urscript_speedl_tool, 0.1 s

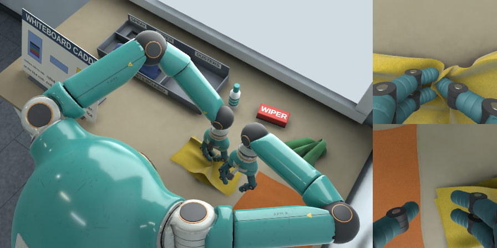R 183 1163 511, -11 98 -15, -80 1 60, 35, tips 0 -26 145, 12 25 147, -12 25 147. L 125 1246 646, -3 100 -4, 80 1 -60, 0, tips 0 10 144, 12 -4 146, -12 -5 145. Base. Camera 1264, 2 85 53, 100 -3 0

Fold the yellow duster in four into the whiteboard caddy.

speedl(in_tool([0.003, 0.109, 0.014, 0.01, -0.25, 0.00]), a=5) # right
rq_move(185) # right
set_thumb([0.000, 0.000, 0.000]) # right
set_index([0.000, 0.000, 0.000]) # right
set_middle([0.000, 0.000, 0.000]) # right
speedl(in_tool([-0.002, 0.002, -0.004, 0.02, -0.35, -0.01]), a=5) # left
rq_move(255) # left
set_thumb([0.000, 0.000, 0.000]) # left
set_index([0.000, 0.000, 0.000]) # left
set_middle([0.000, 0.000, 0.000]) # left
set_base([0.000, 0.000, 0.00])
